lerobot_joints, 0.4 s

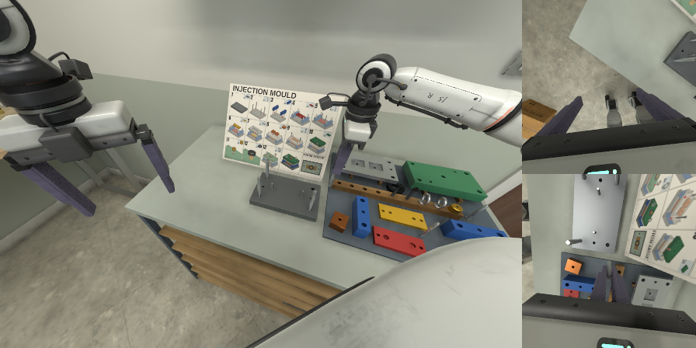R joints 90 75 -82 106 -88 98 -17, 413 -401 127, 0 0 -100, 75 -66 0, 11. L joints 107 31 -86 98 106 -100 69, 436 115 224, 0 0 -100, 0 -100 0, 128. Torso joints 377. Base. Camera 145 -32 489, 65 -28 -70, -39 -92 0
{"right_j1.pos": 89.9, "right_j2.pos": 75.2, "right_j3.pos": -81.6, "right_j4.pos": 106.0, "right_j5.pos": -87.8, "right_j6.pos": 98.2, "right_j7.pos": -17.5, "right_grip.pos": 8, "left_j1.pos": 107.0, "left_j2.pos": 30.9, "left_j3.pos": -86.1, "left_j4.pos": 98.2, "left_j5.pos": 106.5, "left_j6.pos": -100.3, "left_j7.pos": 69.4, "left_grip.pos": 100, "t1.pos": 376.6, "forward.pos": 0.0, "left.pos": 0.0, "turn_left.pos": 0.0}

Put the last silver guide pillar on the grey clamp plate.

{"right_j1.pos": 91.4, "right_j2.pos": 67.7, "right_j3.pos": -85.1, "right_j4.pos": 104.5, "right_j5.pos": -87.9, "right_j6.pos": 95.9, "right_j7.pos": -11.5, "right_grip.pos": 0, "left_j1.pos": 107.0, "left_j2.pos": 30.9, "left_j3.pos": -86.1, "left_j4.pos": 98.3, "left_j5.pos": 106.5, "left_j6.pos": -100.2, "left_j7.pos": 69.4, "left_grip.pos": 100, "t1.pos": 376.7, "forward.pos": 0.0, "left.pos": 0.0, "turn_left.pos": 0.0}
